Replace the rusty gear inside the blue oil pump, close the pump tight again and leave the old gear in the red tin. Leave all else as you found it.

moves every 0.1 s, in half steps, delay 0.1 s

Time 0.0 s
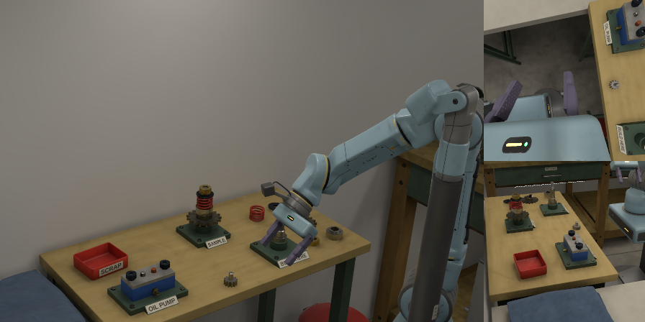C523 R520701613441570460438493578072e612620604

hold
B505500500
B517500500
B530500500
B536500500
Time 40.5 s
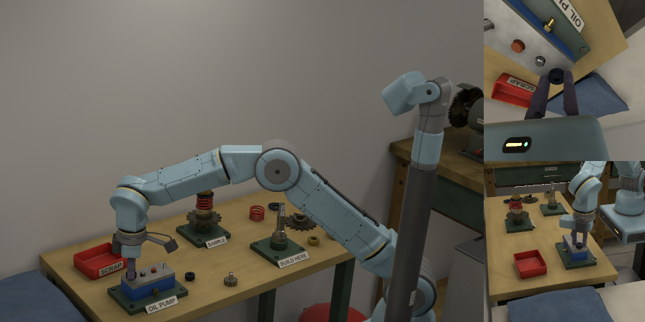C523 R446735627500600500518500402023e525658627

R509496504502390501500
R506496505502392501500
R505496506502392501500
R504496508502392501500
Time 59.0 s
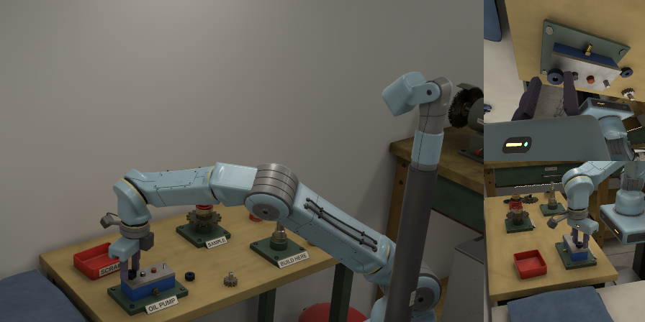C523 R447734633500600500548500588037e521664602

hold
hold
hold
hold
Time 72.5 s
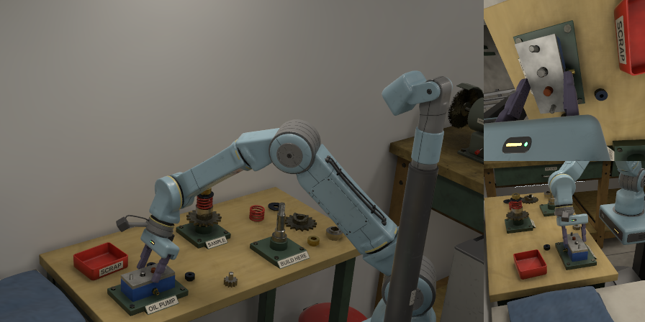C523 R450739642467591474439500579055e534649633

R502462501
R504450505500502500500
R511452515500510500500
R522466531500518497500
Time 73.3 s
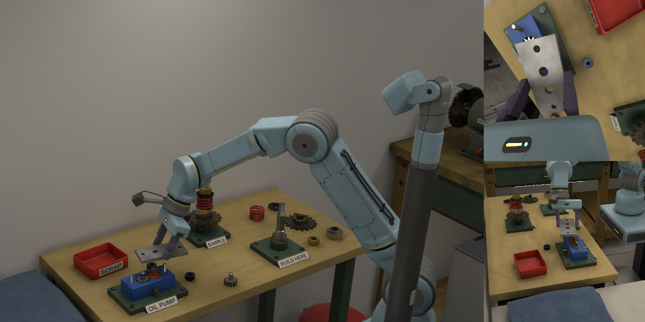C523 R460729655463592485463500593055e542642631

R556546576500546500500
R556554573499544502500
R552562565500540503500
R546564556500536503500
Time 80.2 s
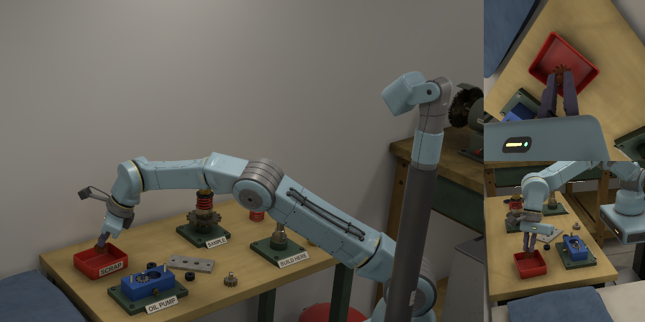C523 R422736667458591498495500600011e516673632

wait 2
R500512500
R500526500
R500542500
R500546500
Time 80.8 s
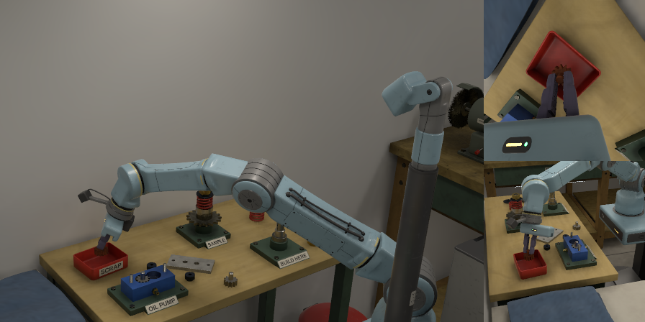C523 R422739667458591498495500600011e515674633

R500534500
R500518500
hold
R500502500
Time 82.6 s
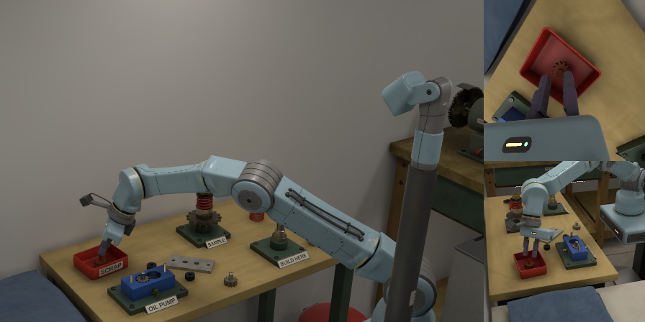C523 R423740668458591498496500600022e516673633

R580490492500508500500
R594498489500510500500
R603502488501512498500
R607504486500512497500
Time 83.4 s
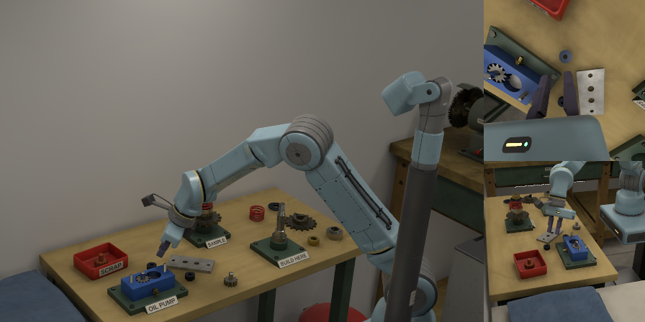C523 R463737663458591504510500599022e541642625

R609504486498512499500
R609504486498512499500
R603504484500510500500
R594508487501510498500
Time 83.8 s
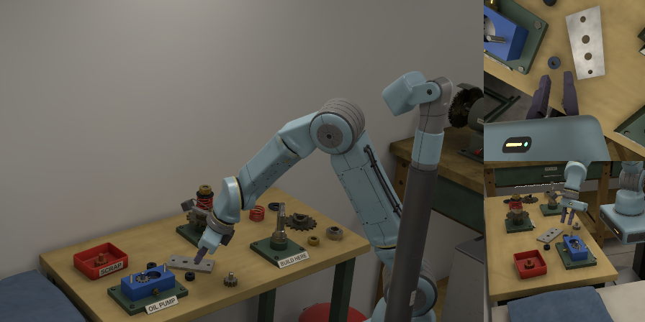C523 R487738660459591508519500598022e556632625

R579510490501510498500
R549510494
R527508497
R508508499
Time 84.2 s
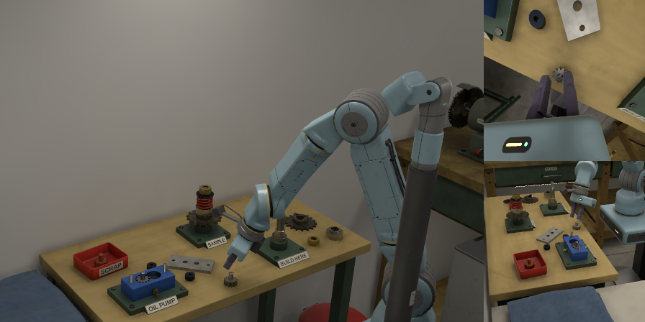C523 R503739657459591511525500597022e567627627

hold
hold
R500500500
R500500500500502500500
hold
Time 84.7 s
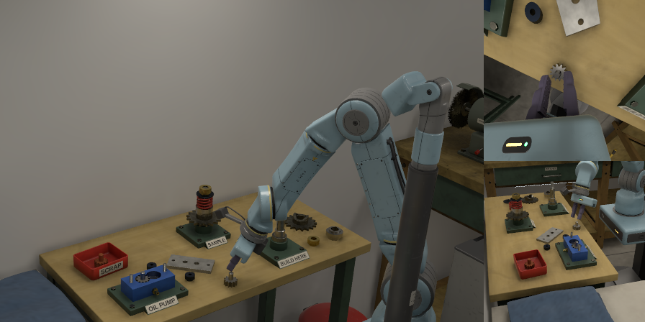C523 R505740657460591511525500597022e567627628

hold
R500508497
R499518492
R497526493
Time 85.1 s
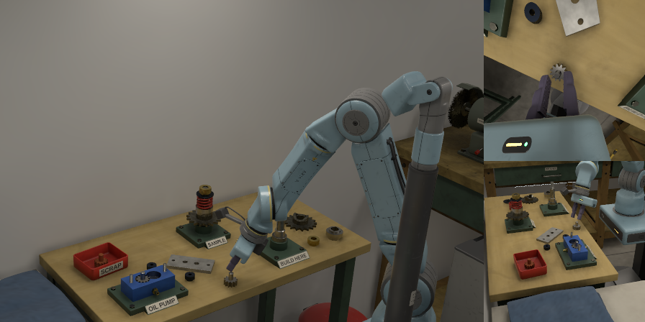C523 R505741657460591511526500597022e567627628

R499530494
R501524496
R500514497500498500478
R499506494
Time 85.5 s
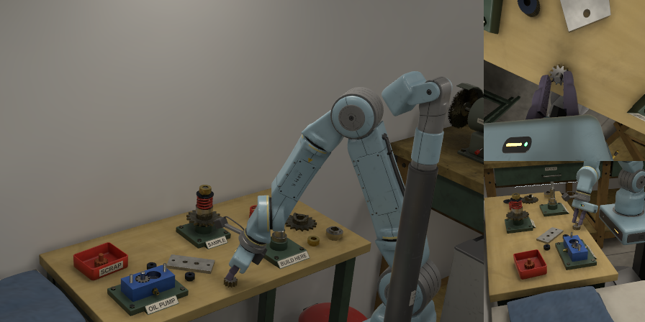C523 R504747655460591511526500597022e566630639

R498502496
hold
R498500499
hold
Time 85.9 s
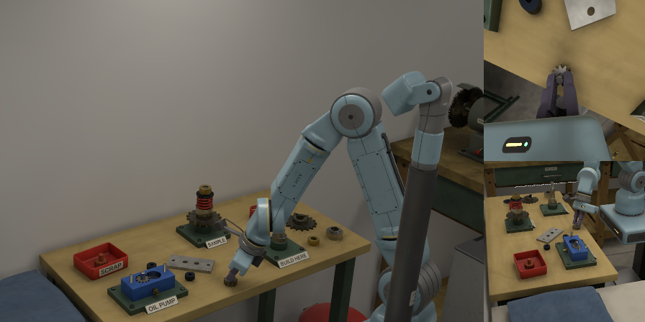C523 R504748654460591511525500597011e566630641

hold
R500492500
R496484499
R486478495500498500500e493490445
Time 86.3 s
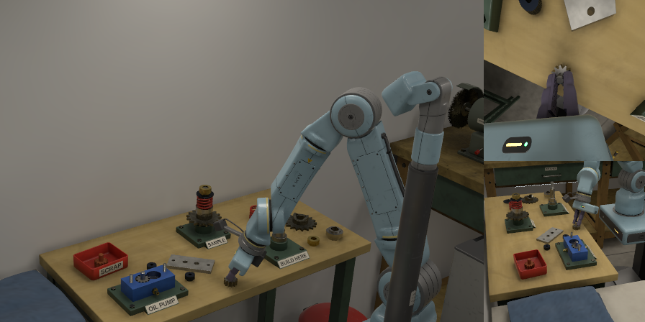C523 R504747655460591511525500597011e566630639

R479476492500494500500e490494449
R478474494500494500500e491494454
R471474492500492500500e493498463
R449468485498486499500e485504467
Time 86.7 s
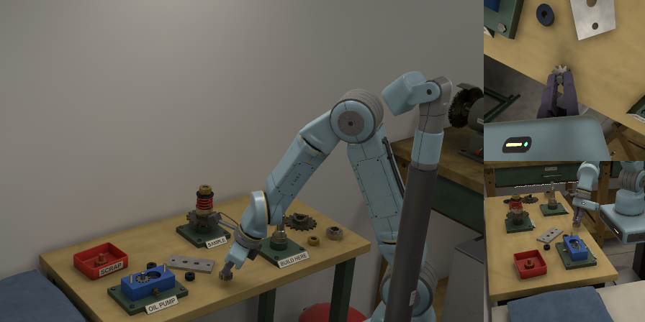C523 R500742653459591509522500598011e564628629

R423460476498478499500e473508466
R407456472500474500500e465512470
R404456472500472500500e464516481
R402460471500472500500
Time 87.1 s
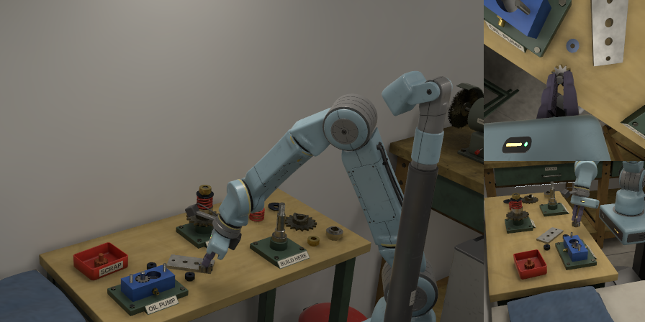C523 R483733648459591502505500600011e557631620

R405468471500474503500
R411484473500474503500
R423500476500478503500
R446518486499486502500
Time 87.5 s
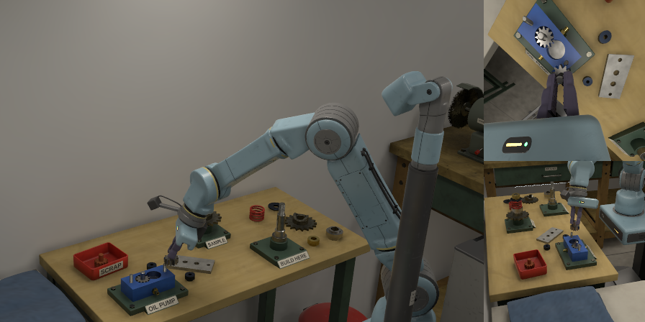C523 R465728643459591495488500599011e550635620

R470530493499492502500
R490526497
R498516499
hold
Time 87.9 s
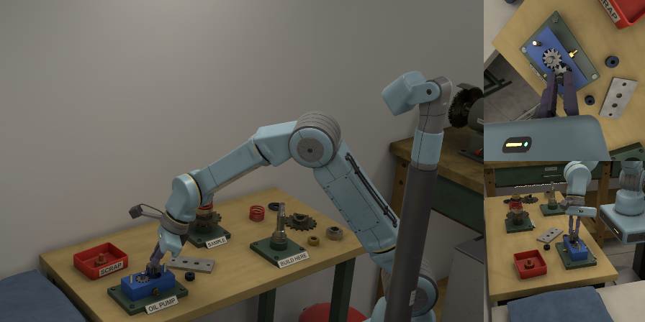C523 R457733641459591491480500598011e543640622

R500502500
hold
R500500500
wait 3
R500500500
R501504498
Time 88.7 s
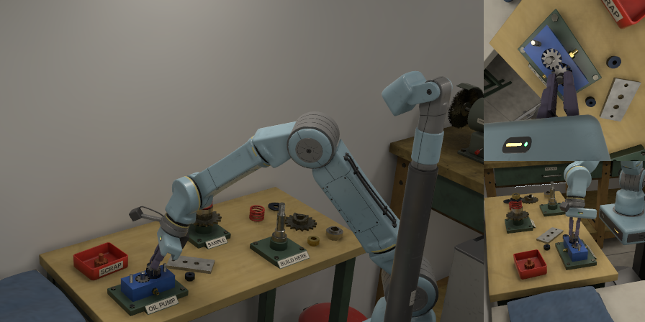C523 R457734641459591491480500598011e542641622

R501508498
R500510500
R502508501
R502506501
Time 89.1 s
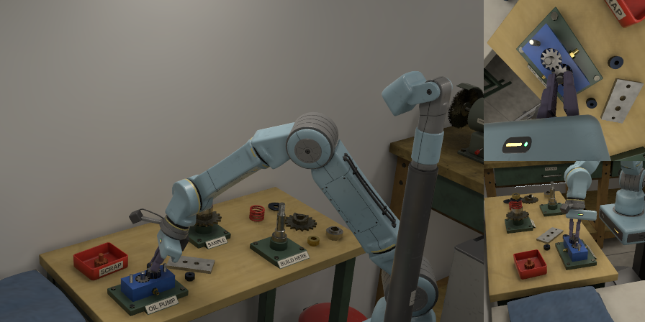C523 R457736640459591491480500598011e541641622

hold
R500502500
hold
hold
R500504500
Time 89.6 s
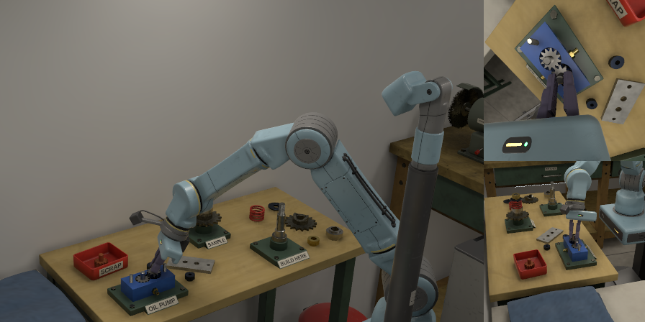C523 R457736640459591491480500598011e541641622

R500510500
R500514500
R500512500
R500508500
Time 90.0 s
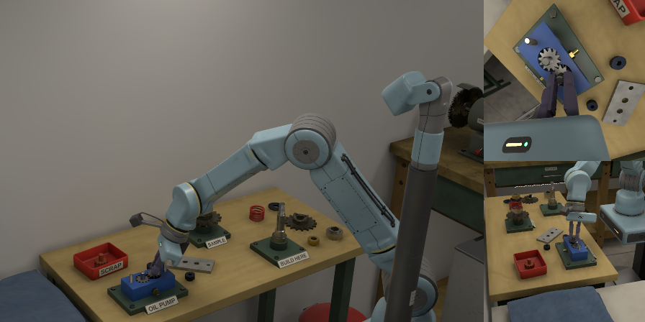C523 R457738640459591491480500598011e541642623

hold
hold
R500502500500500500511
hold
hold
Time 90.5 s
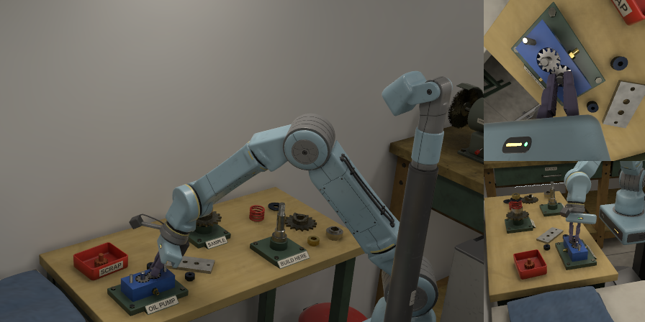C523 R457739641459591491480500598012e540642623

hold
R500498500
R499496502
R499486504
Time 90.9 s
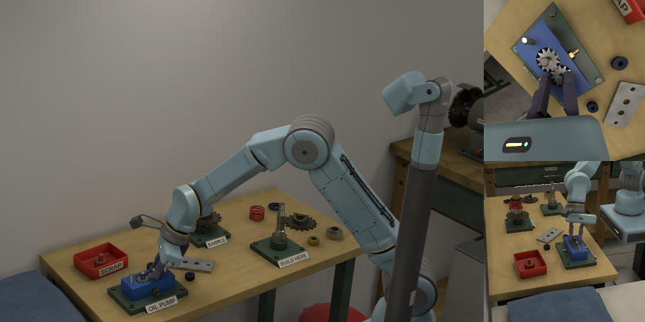C523 R457739641459591491480500598022e540642623

R501474506
R503466512500502500510
R508464526500506500500
R519476549501510498529
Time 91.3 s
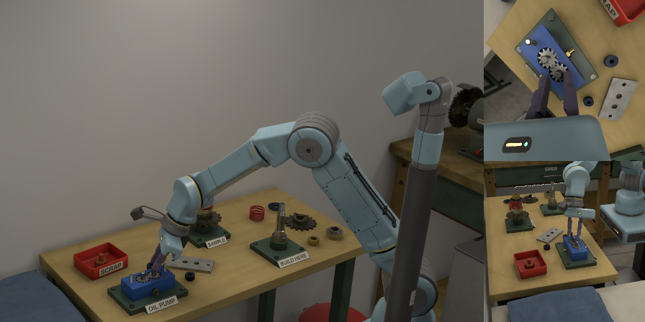C523 R458733643458591492482500598026e542641623

R530494571501516498500
R539512585500518500521
R544522589500520500500
R550530588500522500508
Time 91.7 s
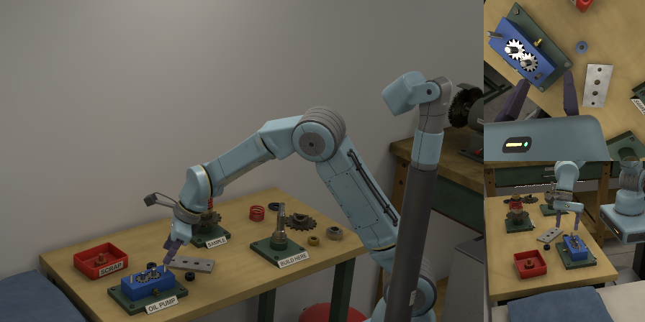C523 R465733658458591497493500600063e545639627

R554538586500524500500
R549538575500522500500
R541538562500518500500
R529530541500512500500
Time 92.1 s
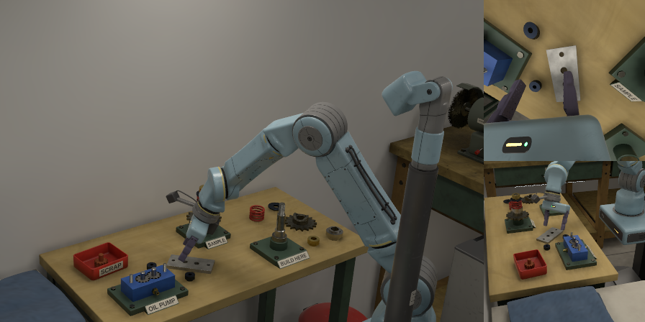C523 R475740676458591504510500600066e547640636

R517520525502508501500
R507510507
R502504501500500500500
hold
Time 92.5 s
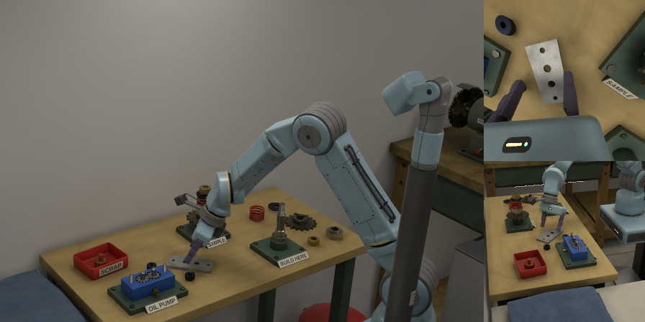C523 R479744680458591506514500599066e547641640

hold
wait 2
R500510500
R502520501
R502528501500502500500
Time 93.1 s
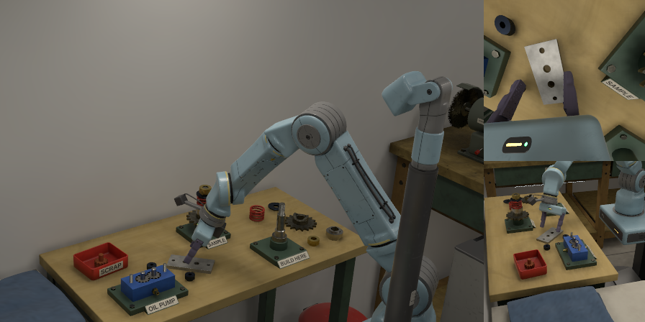C523 R479745680458591506514500599066e547641641

R501532498
R501524496
R501512496500500500460
R499504494500500500460
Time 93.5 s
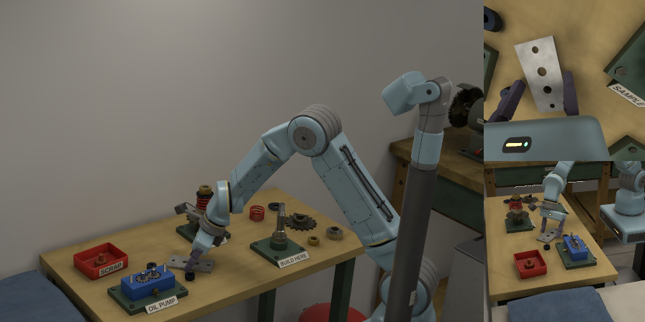C523 R479751680458591506515500599066e545643644

R498502496500500500460
R500500497500500500460
R500500500500500500490
R500500500500500500490
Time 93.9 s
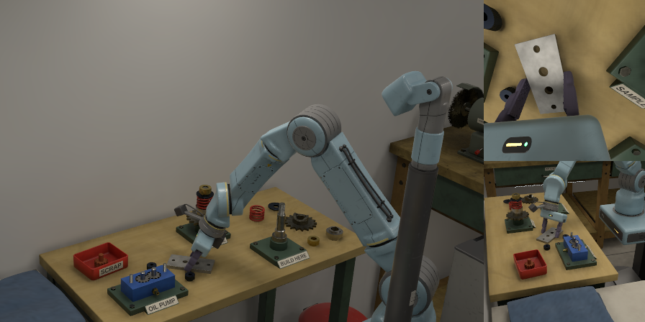C523 R479752679458591507515500599056e545644644

R500500500500500500490
hold
hold
R498490499
R496478495500496500500
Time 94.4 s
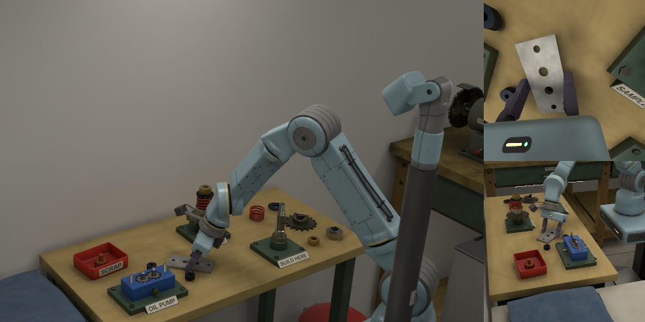C523 R479752679458591506515500599055e545644644

R484460481500488497500
R472446467500478497500
R457438447501466496500
R450438436501458496500e502492474
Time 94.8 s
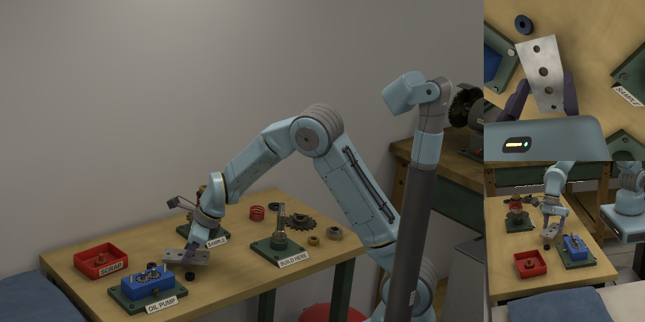C523 R474742674459591501503500600055e545641638

R441444425500454497500
R439454421500452500500
R438472418499450502500
R438486418498450503500
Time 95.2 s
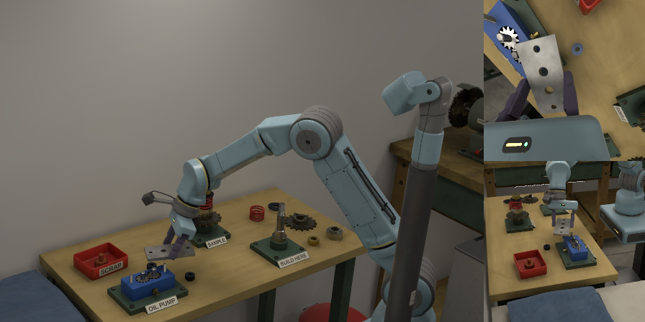C523 R462731658463592488468500595055e544641633

R446498428498456503500
R458506442498466503500
R474508464498478503500
R487508483498490503500
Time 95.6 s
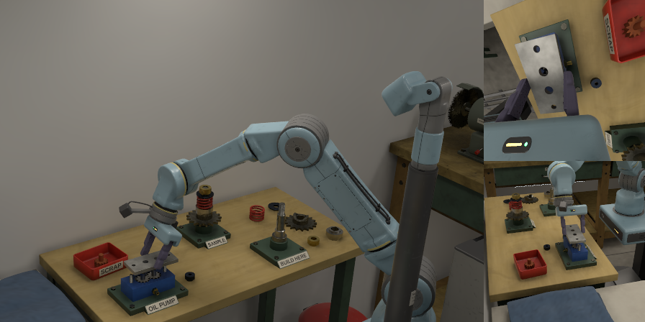C523 R451731643467591475441500581055e538646633

hold
R500500500500500500500
hold
hold
hold
